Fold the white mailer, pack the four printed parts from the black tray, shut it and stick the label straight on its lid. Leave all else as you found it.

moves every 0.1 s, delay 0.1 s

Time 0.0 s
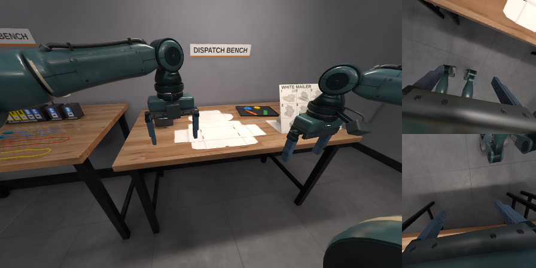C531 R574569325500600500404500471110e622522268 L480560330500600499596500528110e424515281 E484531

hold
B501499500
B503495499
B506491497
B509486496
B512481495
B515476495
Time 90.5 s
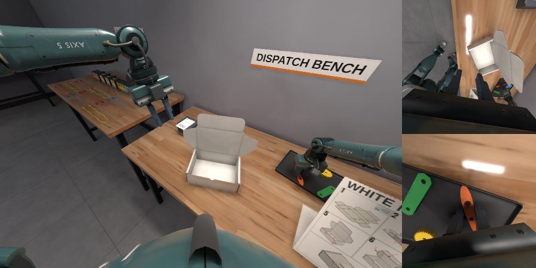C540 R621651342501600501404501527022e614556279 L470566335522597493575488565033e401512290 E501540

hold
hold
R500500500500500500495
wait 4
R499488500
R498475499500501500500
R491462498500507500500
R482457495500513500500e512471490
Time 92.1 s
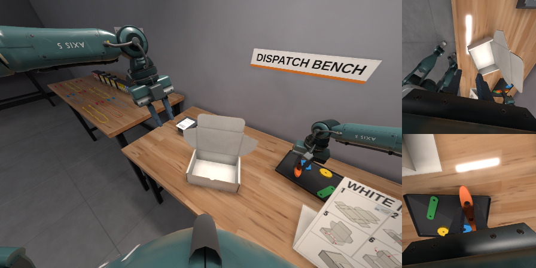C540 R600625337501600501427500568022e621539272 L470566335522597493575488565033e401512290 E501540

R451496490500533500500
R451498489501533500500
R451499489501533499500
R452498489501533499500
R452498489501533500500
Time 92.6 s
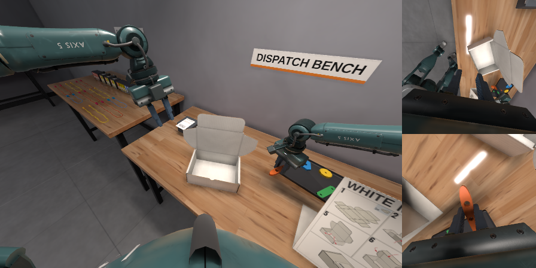C540 R577624332502600500471500596022e616538278 L470566335522597493575488565033e401512290 E501540

R451499490501532500500e482496520
R449499493501529500500e478495523
R448499498501522500500e471497527
R447500504500514500500
R448500509500507500500
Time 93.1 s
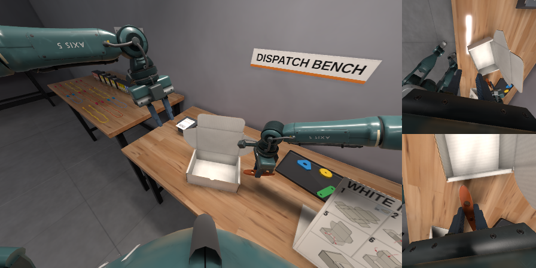C540 R550623329501600501518499598022e603537291 L470566335522597493575488565033e401512290 E501540

R448500511
R448501512
R447501513
R448502513
R451506512e455508515
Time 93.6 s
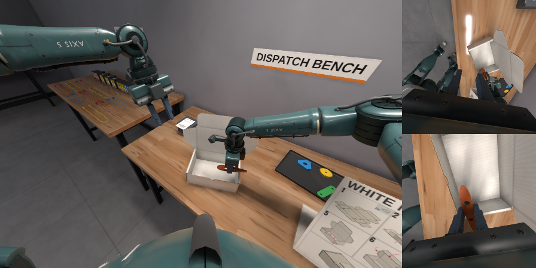C540 R520623335501600500522500597022e581540302 L470566335522597493575488565033e401512290 E501540

R462522509e461514510
R476539506
R490549503 L500500500
R497550501
R496543501
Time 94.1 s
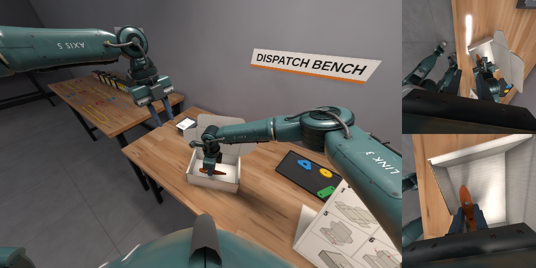C540 R508640338501600499522500597022e565553305 L470566335522597492575488565033e401512289 E501540

R492533502
R494519502501499500500
R498508501501500500510
R500505500501500500509
hold
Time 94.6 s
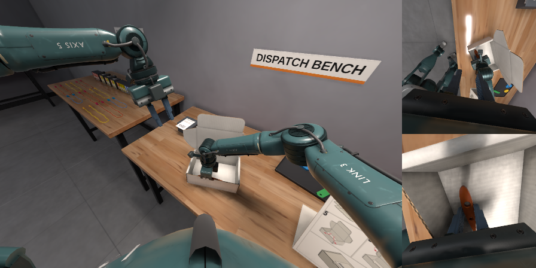C540 R506652339501600500522499597031e561560305 L470566335522597493575488565033e401512290 E501540

hold
hold
hold
R505482498
R509460497
R508446499
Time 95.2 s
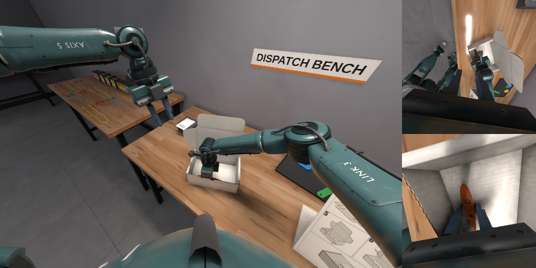C540 R508644338501600501522499598031e565554305 L470566335522597492575488565033e401512289 E501540

R507447498
R518455496
R532467492499500500500
R544481490
R550492488e543486484
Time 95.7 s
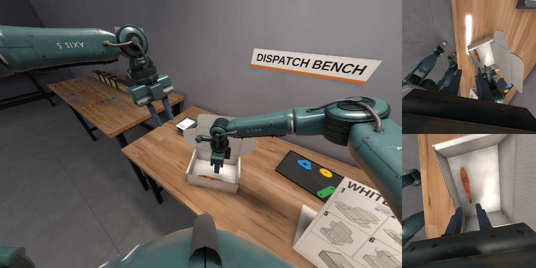C540 R520624335501600501522499598031e581541302 L470566335522597493575488565033e401512290 E501540

R553497487
R553498487
R553497488
R553498489499499500503
R553499493499496499500
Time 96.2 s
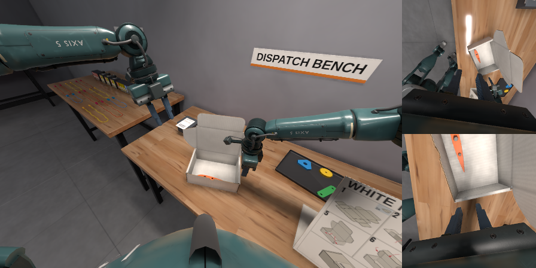C540 R551622328501600501521499598034e604536290 L470565335522597493575488565033e401512289 E501540

R554500497499493498504
R554500503500489497500e524498476
R554501507500486496504e519497479
R554501509500484495500
R554501509500484495505
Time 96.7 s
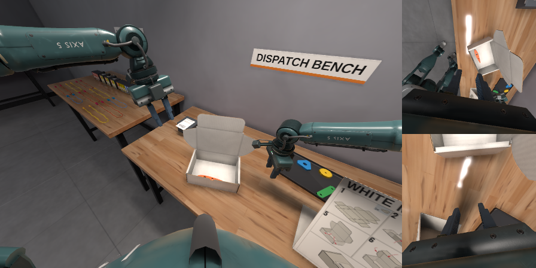C540 R579622331507600502498498600046e617536277 L470566335522597492575488565033e401512290 E501540

R554501509500484496500
R554501509500484496505
R554501510501483496500
R553501510501483496504
R553502510500484496500
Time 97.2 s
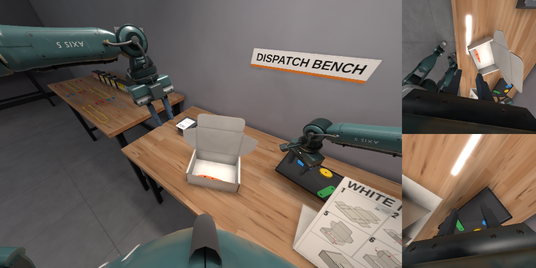C540 R605623336513599506472498596056e623538268 L470566335522597493575488565033e401512289 E501540

R553501510500484495505
R554503510501484495500
R553505509501484496504
R552510509501484496500
R551515510502484497504
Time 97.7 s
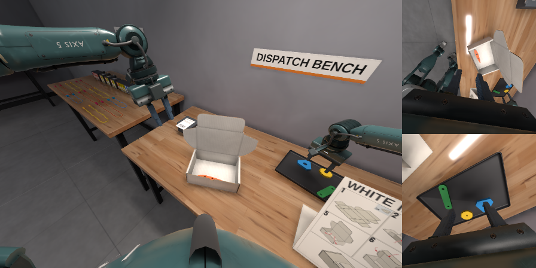C540 R636626341519597513443500582069e625542265 L470566335522597493575488565033e401512290 E501540

R549519510502484497500
R547521509502485497500
R538518508502488497500
R528514507502491498500
R515507505
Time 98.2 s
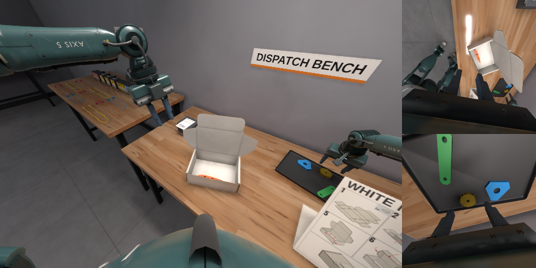C540 R656635345520596520427501569069e622550270 L470566335522597493575488565033e401512289 E501540

R506503502501498499503
R500500501
hold
hold
hold
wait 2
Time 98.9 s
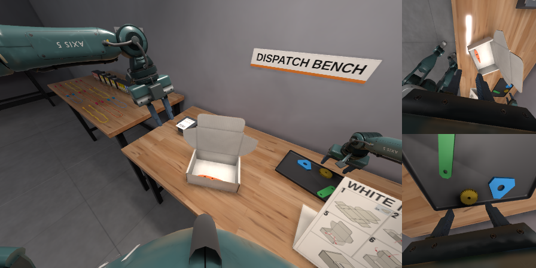C540 R657635345520596521427501568072e621551270 L470566335522597493575488565033e401512290 E501540

R502516503502500499500
R505531506504500498500
R503536505504499498500
R501529503
R500517500
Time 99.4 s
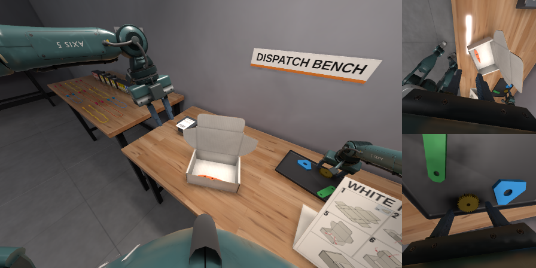C540 R658649347522594525426499568072e617560274 L470566335522597493575488565033e401512290 E501540

R500508500
hold
hold
hold
R500500499500500500472
hold
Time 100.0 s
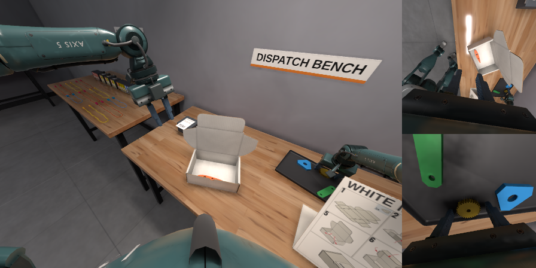C540 R658650347522594525426499568072e616562275 L470566335522597493575488565033e401512290 E501540

hold
hold
hold
hold
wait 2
R500487500
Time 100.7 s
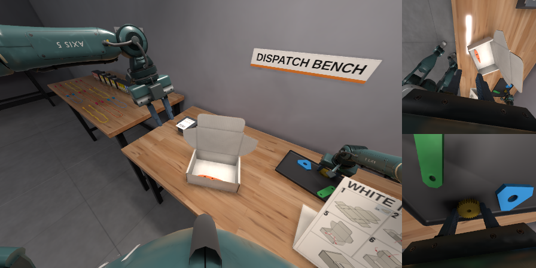C540 R658650347522594525426499568049e616561275 L470566335522597493575488565033e401512289 E501540

R499474500
R489463498500499500500
R475460496499497500500
R463461495500495500500e517466478
R457466494500493500500
